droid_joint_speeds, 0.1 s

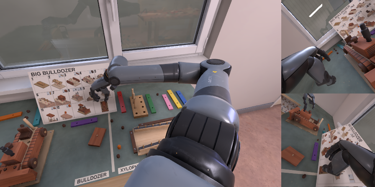R joints -6 85 -3 120 77 -46 5, 521 -373 167, 3 0 -100, 91 42 3, 24, tips 17 27 123, 25 67 124, 6 67 124, -13 40 66. L joints 40 23 -17 73 57 -53 -28, 742 122 126, 24 -24 -94, -68 65 -34, 35, tips 17 -11 123, 27 -81 125, 6 -44 75, -13 -41 67. Torso joints 676. Base. Head -58 42. Camera 94 -71 637, 40 -63 -67, -85 -53 0

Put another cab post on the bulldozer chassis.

[-1.20, -0.17, 1.29, -0.13, 0.70, -0.16, -1.04, 0.75, 0.000, 0.000, 0.000, 0.000, 0.000, 0.000, 0.000, 0.000, 0.000, 0.000, 0.000, 0.000, 0.01, 0.02, 0.01, 0.06, -0.02, -0.05, 0.06, 0.63, 0.000, 0.000, 0.000, 0.000, 0.000, 0.000, 0.000, 0.000, 0.000, 0.000, 0.000, 0.000, -0.028, 0.000, 0.000, 0.00, 0.00, 0.00]
